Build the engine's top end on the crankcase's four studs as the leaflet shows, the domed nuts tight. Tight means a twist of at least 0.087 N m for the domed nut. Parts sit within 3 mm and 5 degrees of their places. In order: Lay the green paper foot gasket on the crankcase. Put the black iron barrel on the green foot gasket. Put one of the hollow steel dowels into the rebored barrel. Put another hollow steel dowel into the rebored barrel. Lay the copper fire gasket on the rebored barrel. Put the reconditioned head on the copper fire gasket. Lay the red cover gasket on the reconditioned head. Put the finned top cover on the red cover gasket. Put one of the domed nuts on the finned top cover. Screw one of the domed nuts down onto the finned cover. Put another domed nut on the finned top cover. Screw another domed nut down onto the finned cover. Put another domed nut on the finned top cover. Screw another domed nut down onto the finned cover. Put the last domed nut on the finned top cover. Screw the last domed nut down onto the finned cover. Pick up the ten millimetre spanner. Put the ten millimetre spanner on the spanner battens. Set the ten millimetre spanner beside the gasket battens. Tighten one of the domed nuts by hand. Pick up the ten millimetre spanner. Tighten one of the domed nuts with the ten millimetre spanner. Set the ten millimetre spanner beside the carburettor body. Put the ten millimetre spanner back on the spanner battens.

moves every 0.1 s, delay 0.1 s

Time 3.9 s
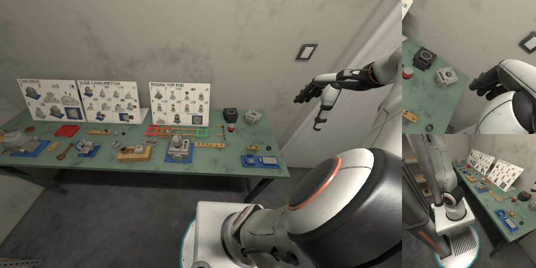C550 R606586356501600500504500600136t521485675i530648677m506649678r482650673l460647646e534531253 E503549

hold
B498504500
B494513500
R498499499 B489525500
B484537501
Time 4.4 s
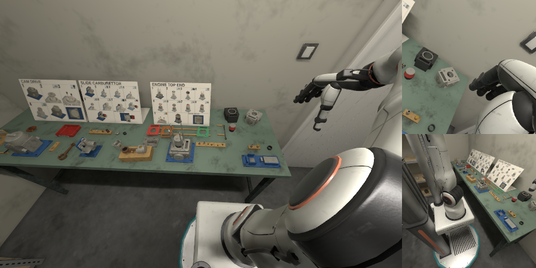C550 R606587356500600500504500600136t521485675i530648677m506649678r482650673l460647646e535531253 E503549

B480546501
B476553501
B475556500
B475557500
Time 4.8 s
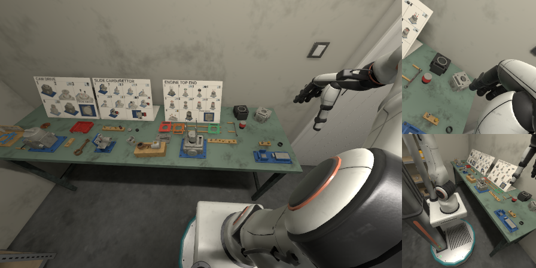C550 R606587356500600500504500600136t521485675i530648677m506649678r482650673l460647646e537531254 E503549

B477553501
B479548501
B483539501
B487529500
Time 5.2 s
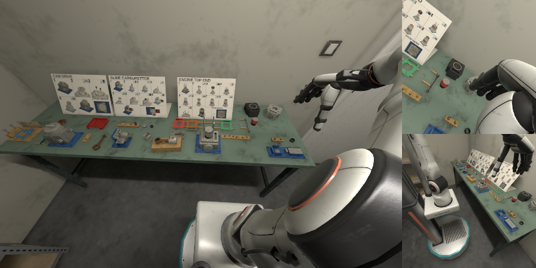C550 R606586356501600500504500600136t521484675i530648677m506649678r482650673l460647646e536531254 E503549

B493516500
hold
hold
hold
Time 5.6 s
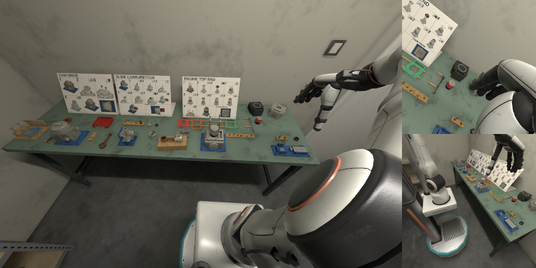C550 R606586356501600501504499600136t521484675i530648677m506649678r482650673l460647646e534531253 E503549

hold
hold
hold
hold
R500496500e500496500
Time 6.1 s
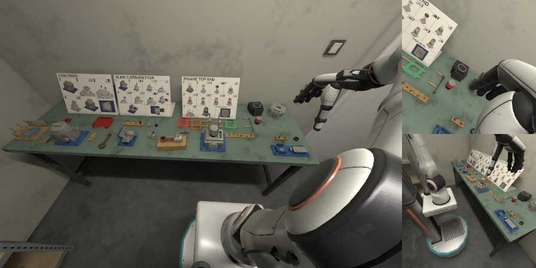C550 R606586356501600500504500600136t521484675i530648677m506649678r482650673l460647646e534531253 E503549

R500489500e500489500
R500481500e500482500
R500476499e500479500
R500473499e500479500
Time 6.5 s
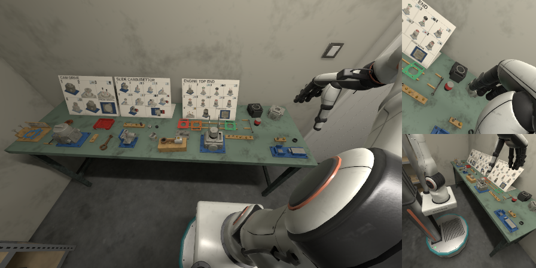C550 R606586356501600500504500600136t521484675i530648677m506649678r482650673l460647646e534532253 E503549

R500477500e500480500
R500479500e500480500
R500480500e500479500
R500479499e500479500
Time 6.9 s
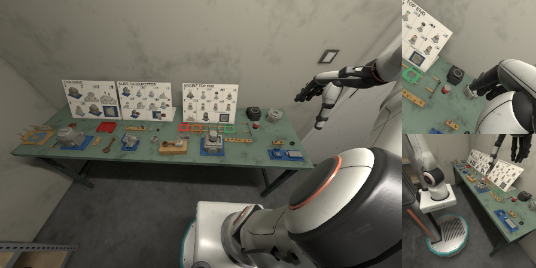C550 R606585356501600500504500600136t521484675i530648677m506649678r482650673l460647646e534532253 E503549

R500480499e500479500
R500481500e500479500
R500485500e500479500
R499492500e500488500
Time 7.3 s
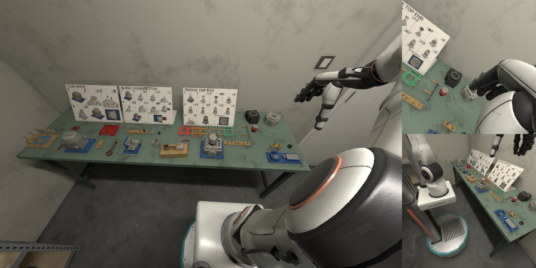C550 R606585356501600500504500600136t521484675i530648677m506649678r482650673l460647646e534532253 E503549

hold
hold
hold
hold
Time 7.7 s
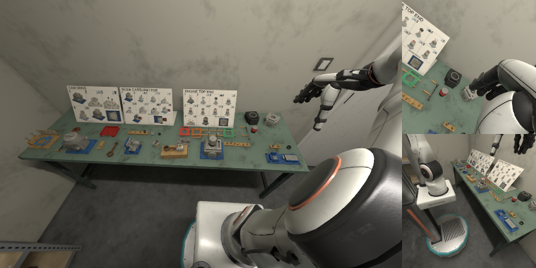C550 R606586356501600500504500600136t521484675i530648677m506649678r482650673l460647646e534531253 E503549

hold
Ri499500500m500495500
Ri496500500m500466495r500478502l501493503
Ri494500500m501428470r500439488l503462509
Ri493500499m502426443r503412448l509419487
Rm503452439r504432425l509417448
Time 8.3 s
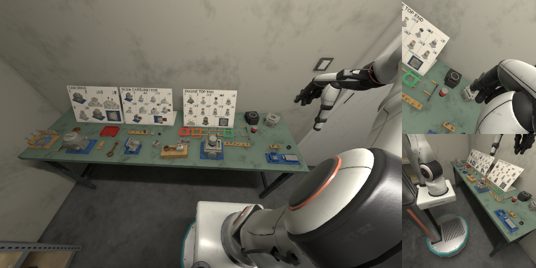C550 R606586356501600500504500600124t521485675i526648677m506611671r482623674l461635651e534531253 E503549

Rm502482462r503470441l506450435
Rm501496487l502488456
R500500500m500498492l500502482
R500501500t500501500i499500500r500501494l501501493
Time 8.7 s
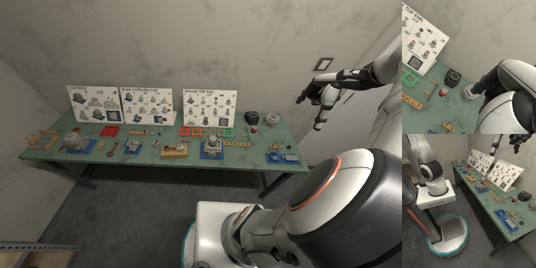C550 R606586356501600500504500600097t521484675i522643678m509562612r486556600l469554592e534531253 E503549

R496507505500497500500t500507501i500495500
R491516512500493500500t500512501i500490500
R486527521500488500500t500516501i500489500
R483536527500484500500t500513500i500490499r500500499
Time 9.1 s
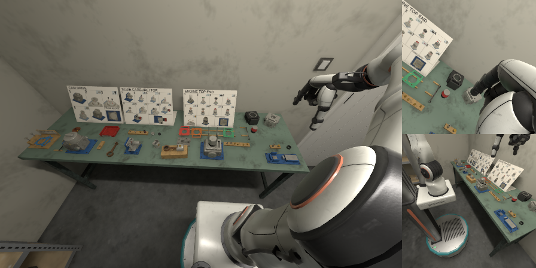C550 R604589359501600500499500600087t522491676i521637678m508562606r486557595l470555585e535531254 E503549

R480541530500482500500t500506500i500496500
R479542531501482500500t500502500i500499500
R478542532501482501500t500503500i500499500
R478542532501482501500
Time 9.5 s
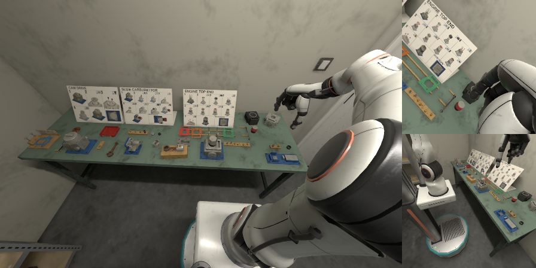C550 R596606371501600499474501596072t522503676i521629678m508562605r486557594l470555585e543530262 E503549

R478542532501482501500
R478542532501482500500
R479542532502482500500
R479541531502482501500
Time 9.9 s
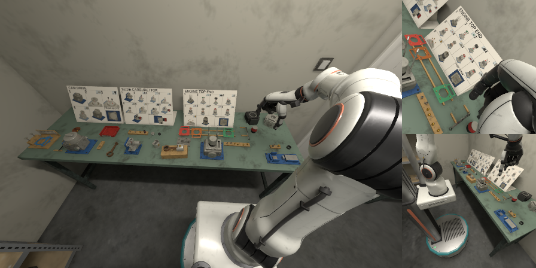C550 R586625385501600498448502586067t522506676i522627678m508562605r486557594l470555585e553533277 E503549

R479542531501481501500
R479542532501482500500
R478542532502482500500
R478541531502482501500
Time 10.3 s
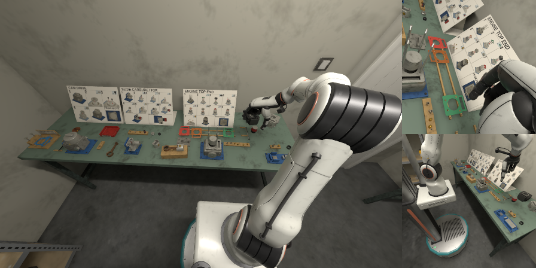C550 R577643399501600498427502568067t522506676i522627678m508562605r486557594l470555585e560541296 E503549

R479542531501482501500
R479542532501482500500
R479542532502482500500
R478542532502482501500
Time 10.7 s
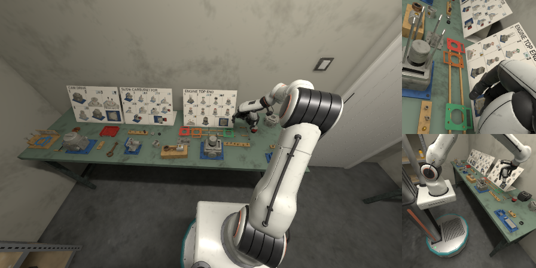C550 R567662413501600498411502545067t522506676i522627678m508562605r486557594l470555585e564555316 E503549

R479541530501482500500
R480539529501483500500
R484531524501486500500
R489523517501490500500
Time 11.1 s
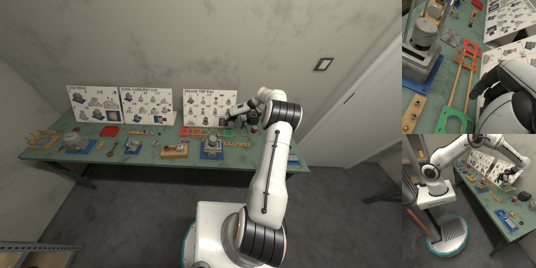C550 R558680426501600499402501519067t522506676i522627678m508562605r486557594l470555585e564577334 E503549

R494512509502495500500
hold
hold
hold
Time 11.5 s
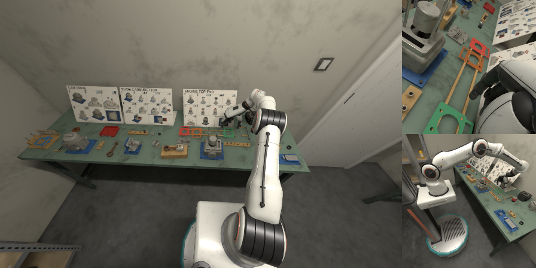C550 R555687431501600499400501509067t522506676i522627678m508562605r486557594l470555585e563588339 E503549

hold
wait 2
R500498499
hold
hold
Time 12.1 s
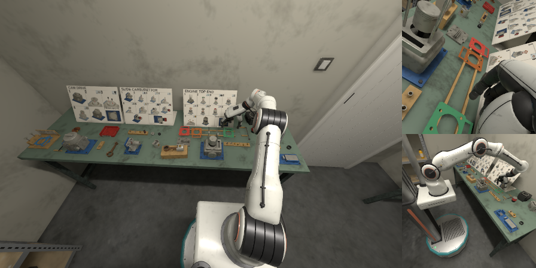C550 R555686431501600500400501510067t522506676i522627678m508562605r486557594l470555585e563588339 E503549

hold
R500508498500499500500
R499518497
R498524496500499500500
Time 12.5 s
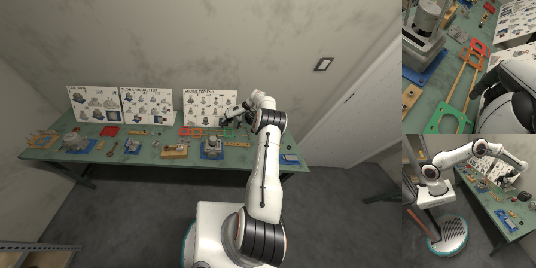C550 R555689431501600500400501509067t522506676i522627678m508562605r486557594l470555585e563588339 E503549

R499523497500499500500
R500519498
R500515499
R500512499
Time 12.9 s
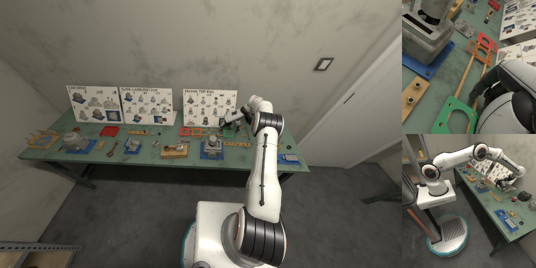C550 R554698430501600499400501508067t522506676i522627678m508562605r486557594l470555585e563594341 E503549

R500511498
R500506499
R500501499
hold
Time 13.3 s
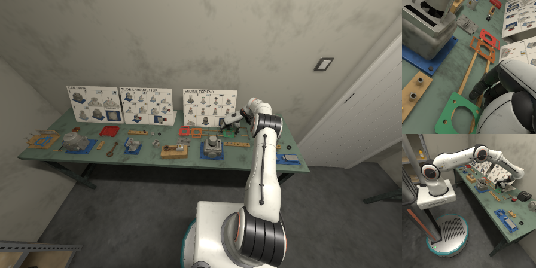C550 R554702430501600500400501508067t522506676i522627678m508562605r486557594l470555585e563596341 E503549

hold
Rt500504500i500496500
Rt500506500i500494500
Ri500494500
Rt500505500i500494500
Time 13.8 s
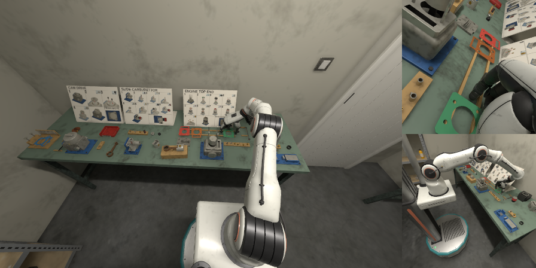C550 R554702430501600500400501508063t522509676i521624678m508562605r486557594l470555585e563596341 E503549

Rt500505500i500494500
Rt500505500i500494500
Rt500505500i500494500
Rt499500500i500499500
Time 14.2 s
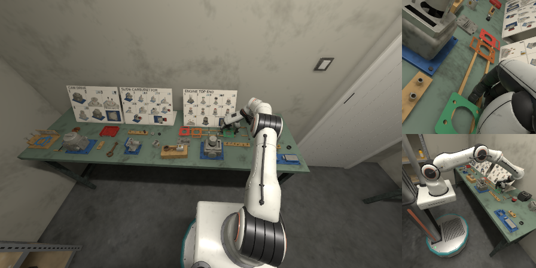C550 R554702430501600500400501508054t522515676i521618678m508562605r486557594l470555585e563596341 E503549

Rt500503500i501496500m500500498r500500498l500501498
Ri500496500m501500496r500500496l500501497
Rt500504500i500495500m501500495r500500496l501500496
Rt500504500m500500495r500500496l501501496
Rm500500496r500501496
Rm500500497l500501498
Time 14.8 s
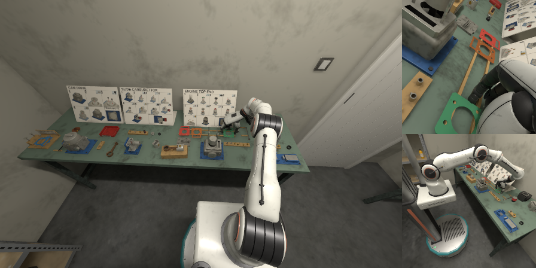C550 R554702430501600500400501508053t521515676i521617678m509562600r486557590l470556581e563596341 E503549

Rr500501498
hold
R500496500
R500492500
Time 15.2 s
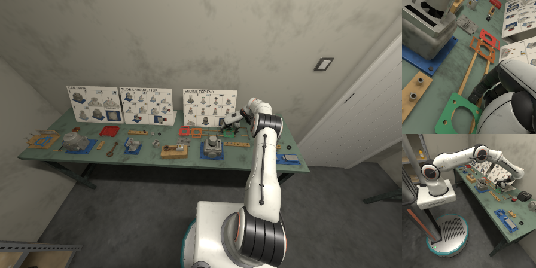C550 R554702430501600500400501508053t521515676i521617678m509562597r486558587l470557579e563596341 E503549

R500487499
R499484499
R499478500500502500500
R497471501500504500500
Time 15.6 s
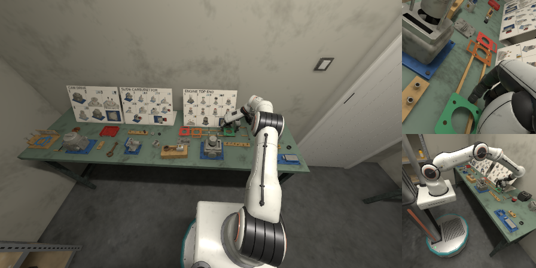C550 R554697430501600500400501508053t521515677i521616678m509562597r486558587l470557579e563593341 E503549

R494461503500509500500
R490455505500514500500
R487450506500518500500
R484450506500521500500
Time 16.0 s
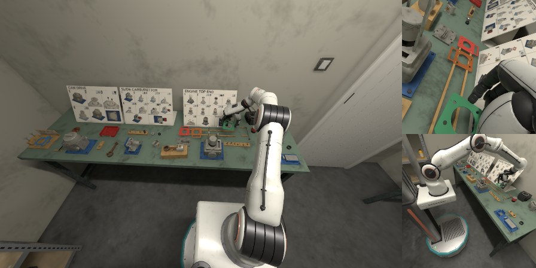C550 R551680432501600500403501525053t521515677i521616678m509562597r486558587l470557579e561581336 E503549

R481449503500524500500
R479451498500525500500
R477451492501527500500
R475455485501528500500
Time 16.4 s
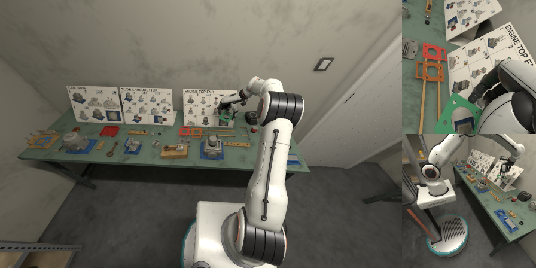C550 R543659433501600499419501558053t521515676i521616678m509562597r486558587l470557579e555562325 E503549

R475460476501528499500
R477467470500526499500
R479472465500524499500
R482478464500521499500
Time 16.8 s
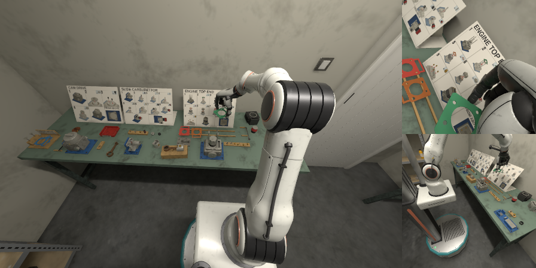C550 R533643423500600499449501586053t521515676i521616678m509562597r486558587l470557579e546543304 E503549

R484484465500518500500
R487488466499517500500
R489491466499515499500
R489493467499514499500
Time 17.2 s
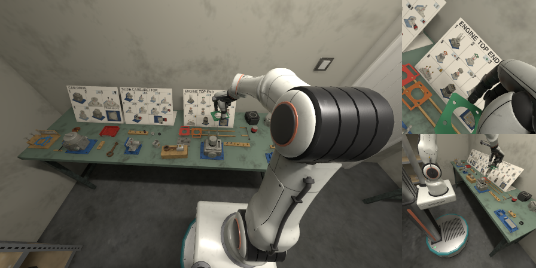C550 R526636408499600500476500597053t521515676i521616678m509562597r486558587l470557579e541534284 E503549

R491496469499513499500
R492499471499512499500
R494503474498510499500
R495506479498508499500
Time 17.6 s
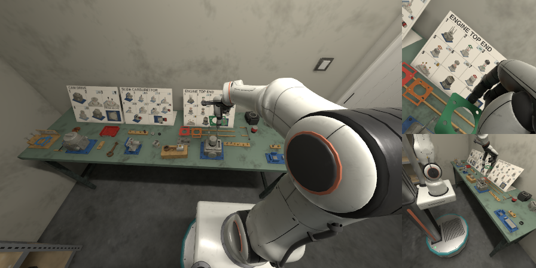C550 R522635395499600501495499600053t521515676i521616678m509562597r486558587l470557579e540531269 E503549

R497507485498506499500
R499505490499503499500
R500503494499501499500
hold
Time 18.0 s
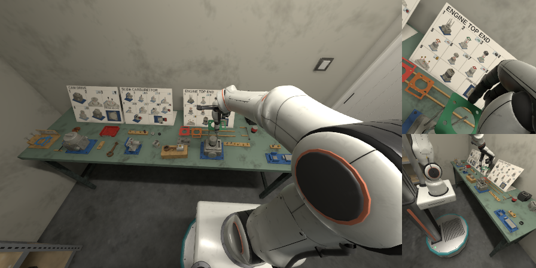C550 R521638389500600500503500600053t521515676i521616678m509562597r486558587l470557579e540530264 E503549

R501499500499500500500
hold
hold
hold
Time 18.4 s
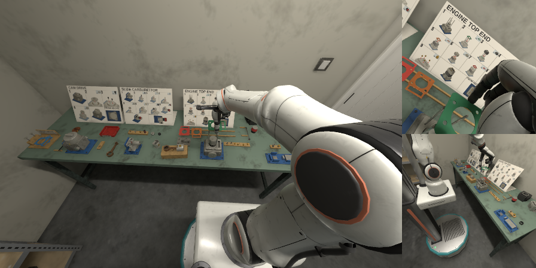C550 R521638389500600499503501600053t521515676i521616678m509562597r486558587l470557579e540530264 E503549

hold
R501500499
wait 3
R498503500500501500500
R496507500
R495510500
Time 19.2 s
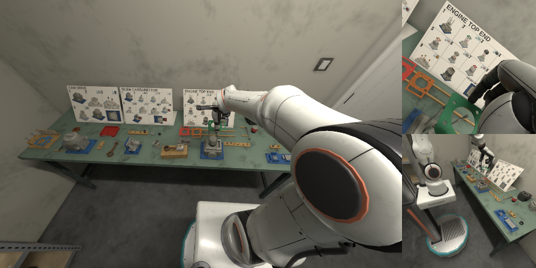C550 R520638389500600499503501600053t521515676i521616678m509562597r486558587l470557579e540530264 E503549

R495509499500501500500
R495508499
R497507500
R499507500
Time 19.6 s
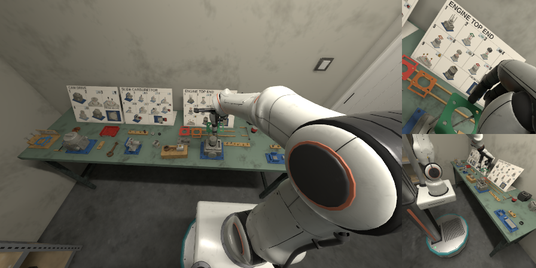C550 R518642389500600498505502600053t521515676i521616678m509562597r486558587l470557579e540531267 E503549

R500506499
R500503498500501501500
hold
R501499499500500500500
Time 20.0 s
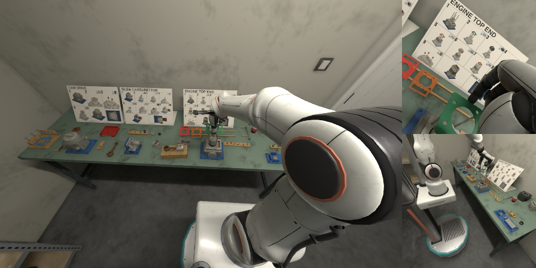C550 R517645389500600498505502600053t521515676i521616678m509562597r486558587l470557579e539531268 E503549

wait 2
Rt501503500i500497500l500500499
Rt500501500i500499500l500500499
Rt500499500i500501500l500500501
Ri500501500l500500501
Rt500498500i500502500
Rt500497500i500503500
Rt500494500i500506500m500500501r500500501l501500501
Rt500496500m500500504r500500503l501500502
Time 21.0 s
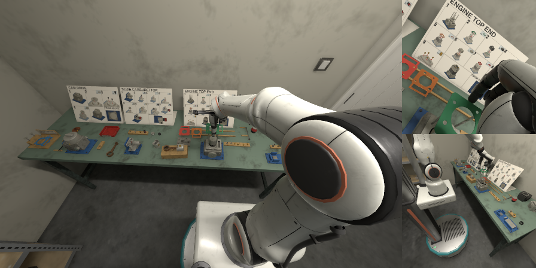C550 R518645389500600498505502600056t521513677i521619678m509562597r486558587l469557579e539531268 E503549

Rm500500506r500498504
Rm500500506r500499504l500500502
Rr500500503l500500502
Rm500500502r500500503l500500502
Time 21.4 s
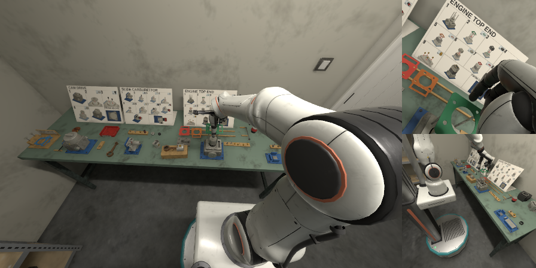C550 R517645389500600498505502600062t521509677i521624678m509562603r486556591l469557581e539531268 E503549

R501499499500500501500r500500502
R501500499500500503500l501499501
R502500499500500506500l501499501
R503500499501500508500
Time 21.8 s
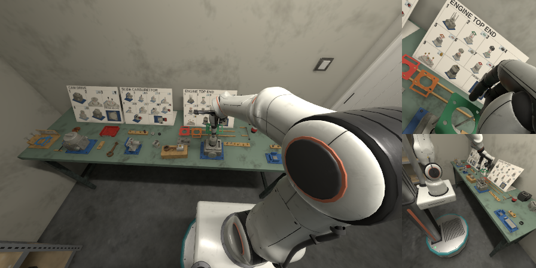C550 R517645389498600498505502600063t521509676i521624678m509562605r486557593l469556583e539531268 E503549

R503499499501500509500l500500501
R504500499501500509500l500500501
R504501499502500510500
R503501498502501510500
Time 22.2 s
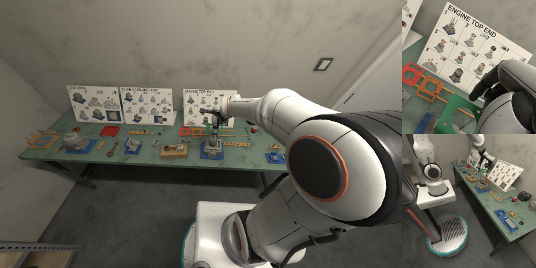C550 R518645389486599499505502600063t521509676i521624678m509562605r486557594l470556584e540531267 E503549

R503500499501501510500
R504500499501500511500
R504501499501500512500
R503501499502500512500
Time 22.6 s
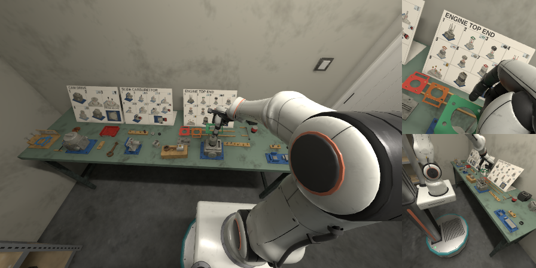C550 R518646389471596501505501600063t521509676i521624678m509562605r486557594l470556585e541531268 E503549

R503501499502500512500
R503500499501501511500
R503501499501501510500
R502500499501500506500
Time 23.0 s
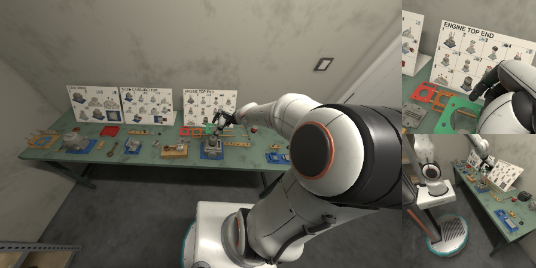C550 R518646389455589502505500600063t521509676i521624678m509562605r486557594l470556585e542531270 E503549

hold
hold
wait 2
Rt500503500i500496500
R501500499500501500500t500506500i500494500
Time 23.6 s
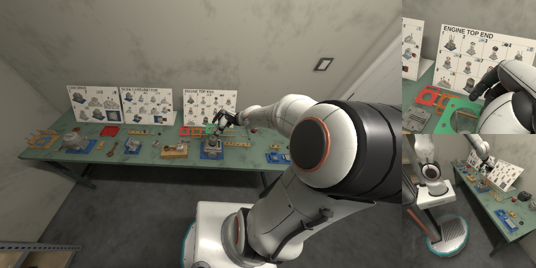C550 R519646389450587503505499600063t521509676i521624678m509562605r486557594l470556585e543531272 E503549

hold
Rt500505500i501494500
Rt500505500i501495500
Rt500501500i500499500
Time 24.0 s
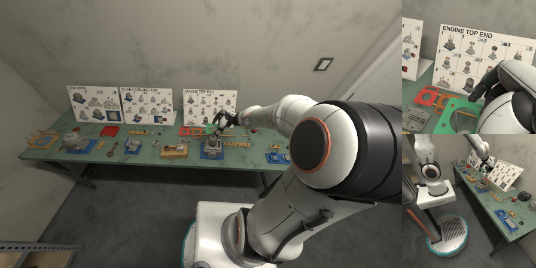C550 R519646389450587504506499600054t522514677i521617678m509562605r486557594l470556585e543531272 E503549

Rt500504500i500497500m500500498r500501498l501500498
Rm500500496r500500496l501500496
Ri500496500m500500495r500500496
Rt500504500i500495500m500500496r500500496l500500497
Rm500500496l500501497
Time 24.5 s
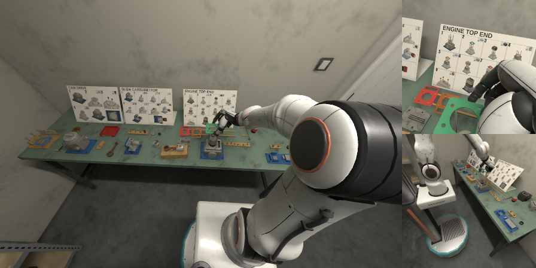C550 R519646389450587504506499600053t521515677i521617678m509562601r486557590l470556581e543531272 E503549

Rr499501497
R501498499
R501496499
R502495499
